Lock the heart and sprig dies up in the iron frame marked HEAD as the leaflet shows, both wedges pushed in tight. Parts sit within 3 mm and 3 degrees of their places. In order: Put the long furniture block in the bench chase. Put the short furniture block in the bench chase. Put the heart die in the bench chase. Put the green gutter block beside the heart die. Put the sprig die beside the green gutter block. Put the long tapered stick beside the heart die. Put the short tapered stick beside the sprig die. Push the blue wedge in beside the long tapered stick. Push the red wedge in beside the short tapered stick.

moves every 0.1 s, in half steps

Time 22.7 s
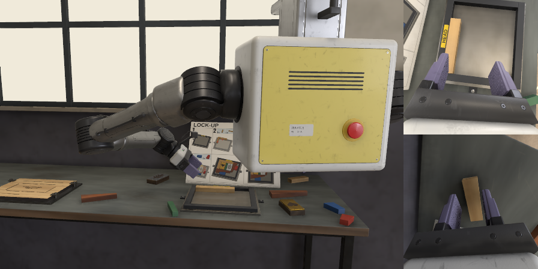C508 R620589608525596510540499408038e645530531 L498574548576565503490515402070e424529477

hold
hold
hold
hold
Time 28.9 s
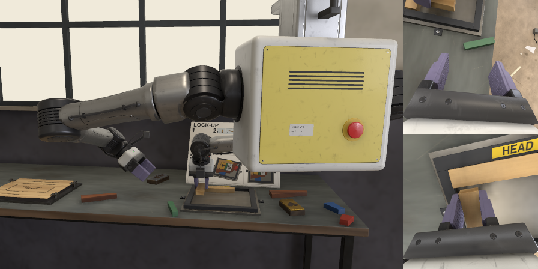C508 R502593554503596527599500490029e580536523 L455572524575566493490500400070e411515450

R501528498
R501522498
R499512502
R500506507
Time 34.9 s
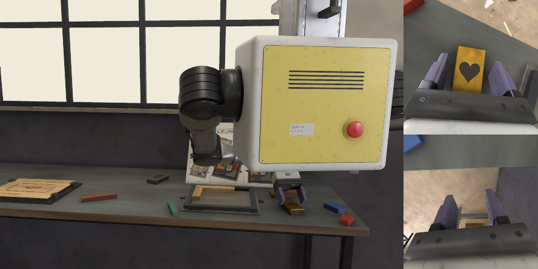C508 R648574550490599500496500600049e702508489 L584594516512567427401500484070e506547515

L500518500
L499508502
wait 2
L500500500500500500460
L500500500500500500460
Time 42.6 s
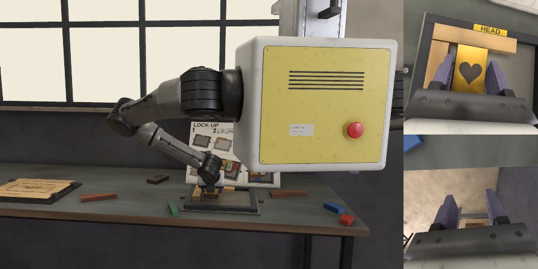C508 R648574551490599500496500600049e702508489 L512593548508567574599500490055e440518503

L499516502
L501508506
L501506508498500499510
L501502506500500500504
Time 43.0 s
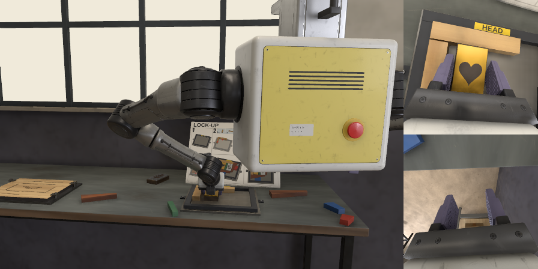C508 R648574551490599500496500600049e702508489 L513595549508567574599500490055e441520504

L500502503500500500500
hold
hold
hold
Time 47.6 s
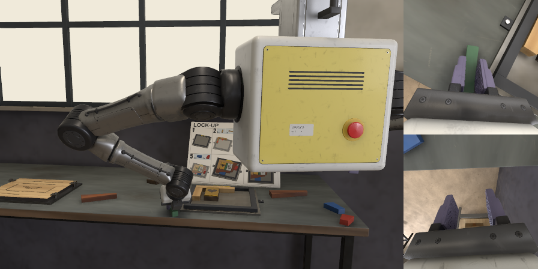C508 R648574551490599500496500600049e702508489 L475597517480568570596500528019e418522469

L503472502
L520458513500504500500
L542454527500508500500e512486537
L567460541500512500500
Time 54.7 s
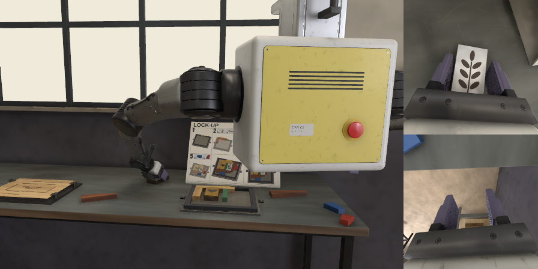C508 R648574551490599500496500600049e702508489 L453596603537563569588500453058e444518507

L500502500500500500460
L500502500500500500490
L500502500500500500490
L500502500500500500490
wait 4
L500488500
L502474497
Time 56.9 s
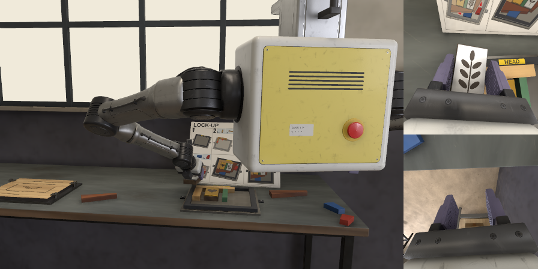C508 R648574551490599500496500600049e702508489 L497584565522563575596500472055e427516489

L590500445500488500500
L591500447500488500500
L592502449500490500500
L592504452500490500500
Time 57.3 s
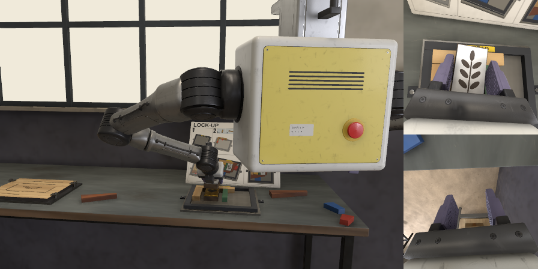C508 R648574551490599500496500600049e702508489 L516584554516563576598500480055e435525495

L596504457500488500500
L595506462500488500500
L582510469500490500500
L565512477500490500500e565534530
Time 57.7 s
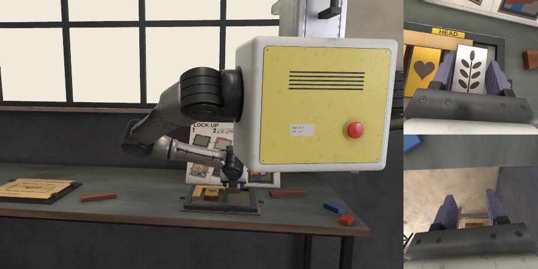C508 R648574551490599500496500600049e702508489 L535586547509563577599500488055e450535504

L537508488
hold
hold
hold
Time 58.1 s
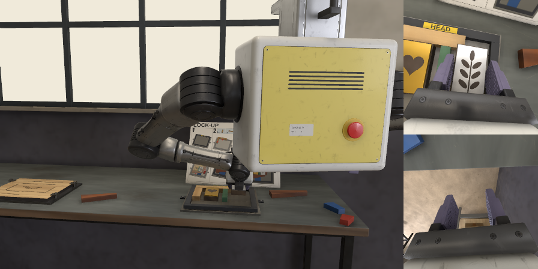C508 R647574551490599500496500600049e702508489 L538587546508563577599500490055e456538506

hold
hold
L500506500
L498516499501500498500
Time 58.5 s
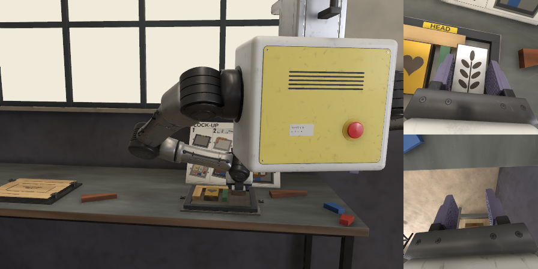C508 R648574551490599500496500600049e702508489 L538588546508563577599500490055e456538506

L498526499
L498528499
L500524500
L500516500
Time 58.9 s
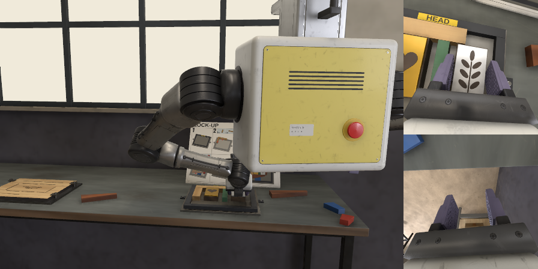C508 R648574551490599500496500600049e702508489 L538594546508562578599500490055e456541505

L501508506
L501504508500500500510
L501502508500500500504
hold
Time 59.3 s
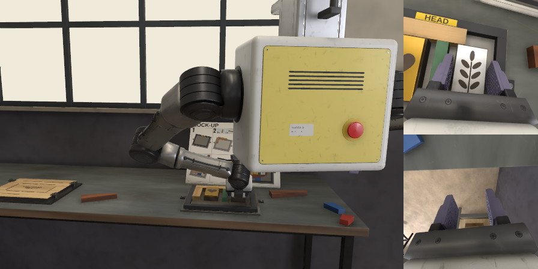C508 R648574551490599500496500600049e702508489 L538594547508563578599500490057e457541505

hold
L498500499499500502500
L500492493500500513500
L503486490503500525500
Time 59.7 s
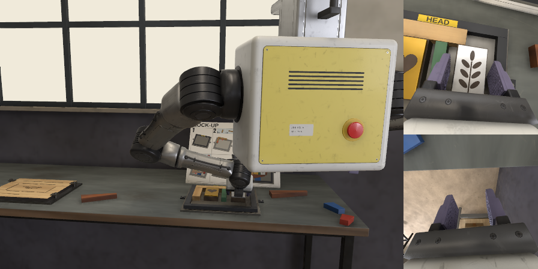C508 R647574551490599500496500600049e702508489 L538594546506563578599504490065e457541506

L506484492504500531500
L506488495502498530500
L501494498501498518500
L492498501500500507500
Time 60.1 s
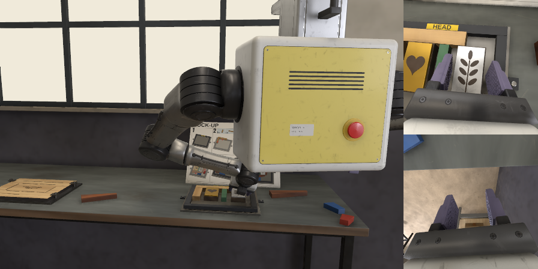C508 R648574551490599500496500600049e702508489 L539591545493561579597523491059e464540510

L480500503
L469500504
L460500507
L457500507
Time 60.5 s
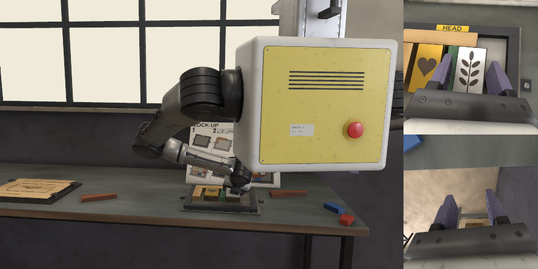C508 R648574551490599500496500600049e702508489 L532591546493561579597523490059e459538508

L465502506
L475502503
L486500502
hold
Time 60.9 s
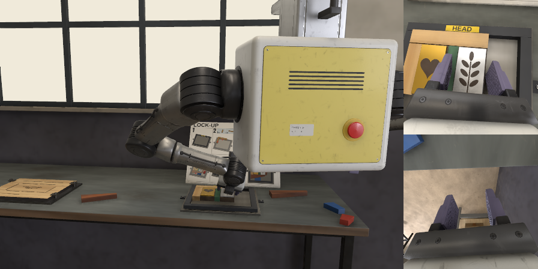C508 R648574551490599500496500600049e702508489 L528592547494561579597523490060e454536506

hold
L504484501
L511466499502500501490
L519440502
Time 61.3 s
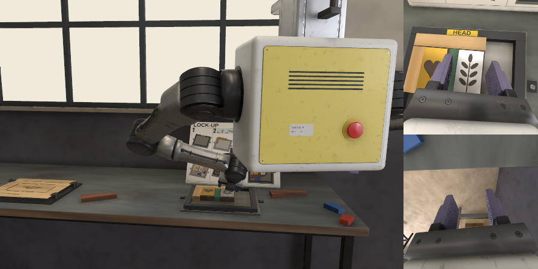C508 R647574551490599500496500600049e702508489 L529587547493561579597523490059e454535507

L524424505500500500500e511462526
L530418508
L530426508
L520456503
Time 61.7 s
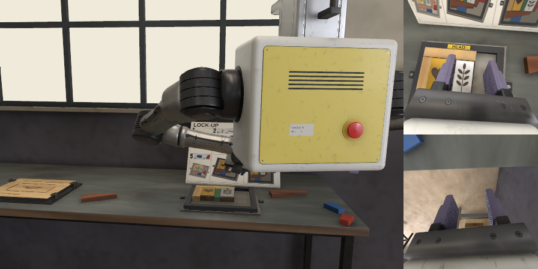C508 R648574551490599500496500600049e702508489 L535571548493561579597523490050e457528512

hold
L500500500
hold
hold
hold
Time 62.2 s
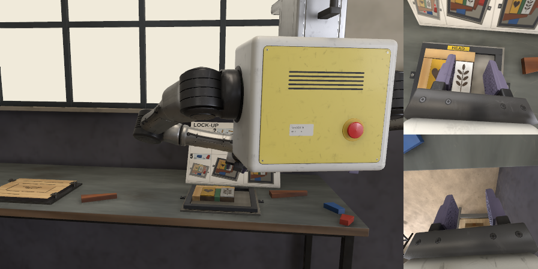C508 R648574551490599500496500600049e702508489 L535570548493561579597523490050e458527513

hold
L502500501500498497500
L503502500499496494500
L504504501497494490500e502500501
L506504502497490488500
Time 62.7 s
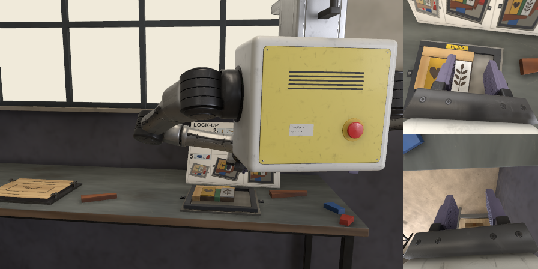C508 R648574551490599500496500600049e702508489 L536571548494562578598519493050e458527513

L508504503498488483500e506502502
L509506502496484479500e506502502
L509508502494482475500e504504501
L512510501494480472500e507506500
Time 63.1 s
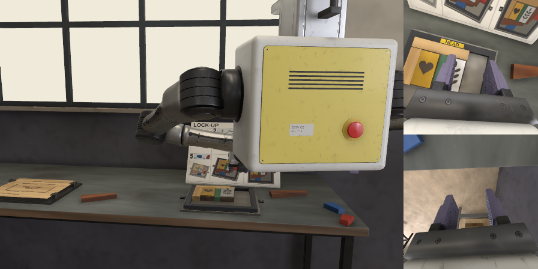C508 R648574551490599500496500600049e702508489 L538572549494565576600504504050e460528513

L513510503492476468500e507508500
L516508505492472464500e509508502
L518510503491468463500e509510502
L519512502490466460500e512510501
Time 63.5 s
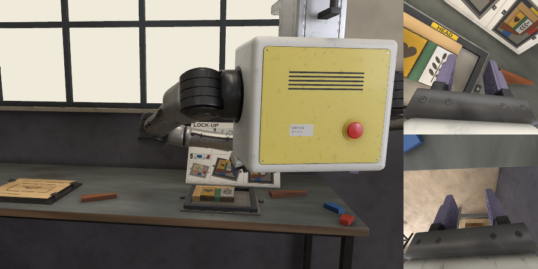C508 R648574551490599500496500600049e702508489 L540574550497570572596483521050e461530514

L520512503489462456500e510510500
L520512503487460455500e510510500
L523510503485456453500e513512500
L526512502484452452500e514514501
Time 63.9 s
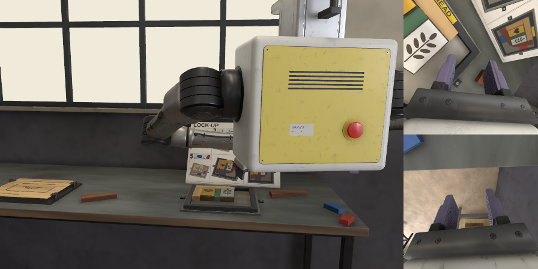C508 R648574551490599500496500600049e702508489 L545576550501577563572455553050e464532514

L529512502482450451500e514514501
L527510501481446450500e513514500
L529508502479444449500e513512500
L529508502478440450500e514516498
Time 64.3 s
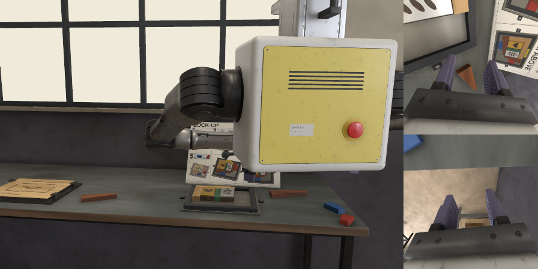C508 R648574551490599500496500600049e702508489 L551579550508584554527446580050e467535514

L530508500475438451500e514516498
L533506500473436449500e514514498
L533506500471434450500e514514498
L533502500469432451500e514514498
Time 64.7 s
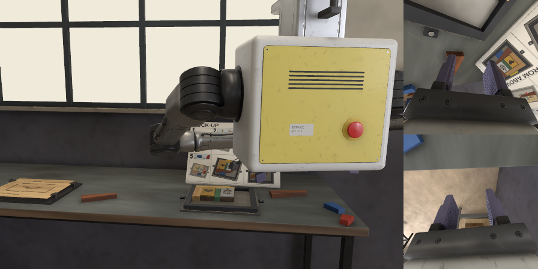C508 R648574551490599500496500600049e702507489 L558580551518589542468464588050e470538513

L532502502468432453500e514514498
L534500501464430455500e514514498
L534498501461430455500e515516497
L534496501460430457500e515516497
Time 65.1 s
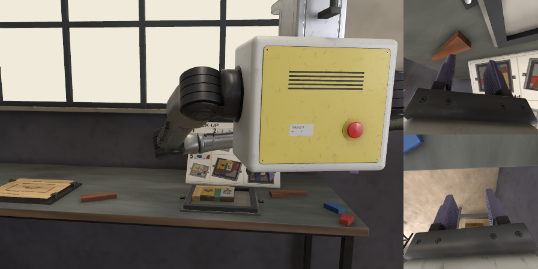C508 R648574551490599500496500600049e702508489 L566580551530590531422504563050e474542513

L532496502459432461500e514516495
L532494502458432463500e515514497
L530492503455434463500e514514495
L528492504454436465500e512512497
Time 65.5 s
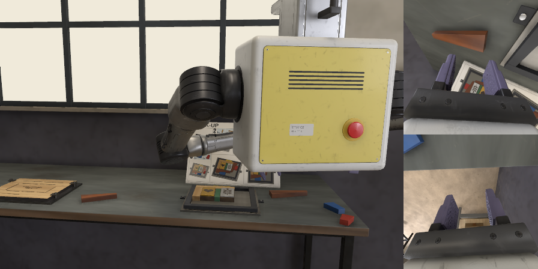C508 R648574551490599500496500600049e702508489 L572579551542588521409541511050e477545512

L528490504454436467500e512512497
L528490504455440470500e514514495
L526490505454442472500e514514495
L524488505452446473500e514512495
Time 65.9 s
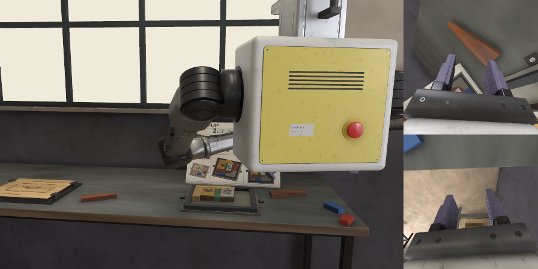C508 R648574551490599500496500600049e702508489 L578577552554583513428554456050e480548511

L521488506453450476500e511510496
L520488507456452479500e511510496
L518490506457456480500e511512496
L516488505459458481500e509510495
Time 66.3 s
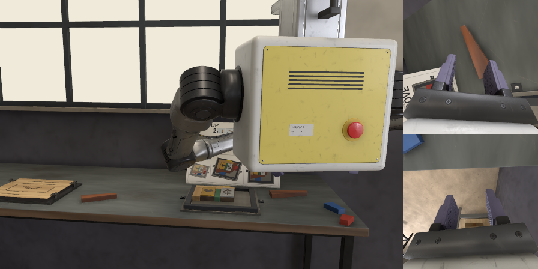C508 R648574551490599500496500600049e702508489 L582574554564576507459542419050e482550511

L515490507462462484500e508508496
L514490508464468485500e508508496
L512492507468470486500e508508496
L509490505471474488500e505506496
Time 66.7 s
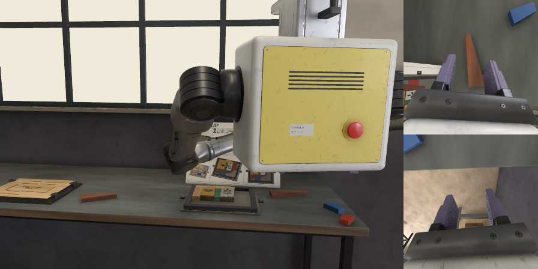C508 R648574551490599500496500600049e702508489 L585572555571570505486521403050e484551510

L508492503475478491500e504506498
L506494505479482491500e504504498
L506496505482486494500e504504498
L505496504486488495500e504502498
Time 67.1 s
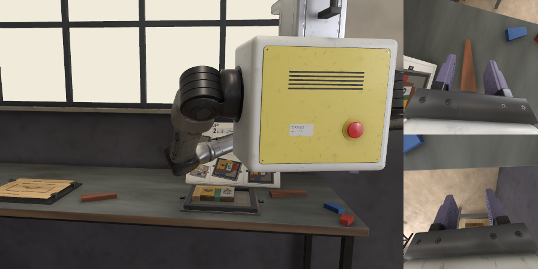C508 R648574551490599500496500600049e702508489 L587571556575566504499506400050e485552509

L502498501491492495500
L500498500494496498500
hold
hold
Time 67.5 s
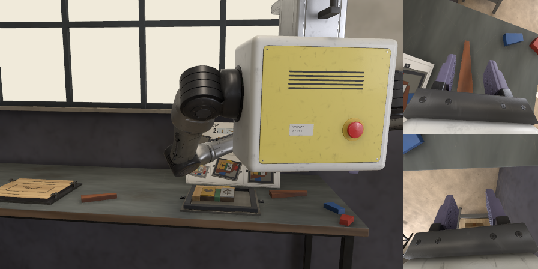C508 R648574551490599500496500600049e702508489 L587570556576565503504499400050e485553509

L502504501
L507534500
L516566499
L520582497501500498500
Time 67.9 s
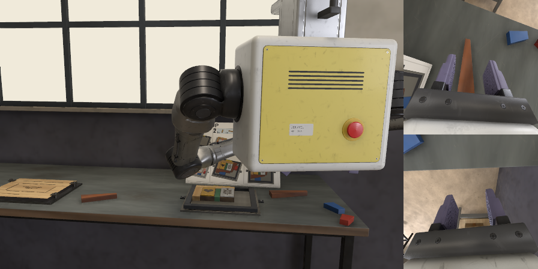C508 R647574551490599500496500600049e702508489 L589577556576565503504500400050e488555507

L518578499
L517564501
L518546499
L514534501
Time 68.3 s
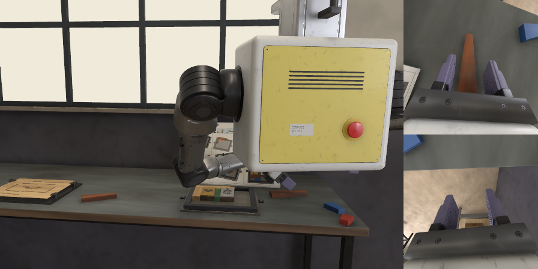C508 R648574551490599500496500600049e702508489 L593591556576564503504500400050e493560504

L507528500e510504500
L502522501
L499514502
L500508500
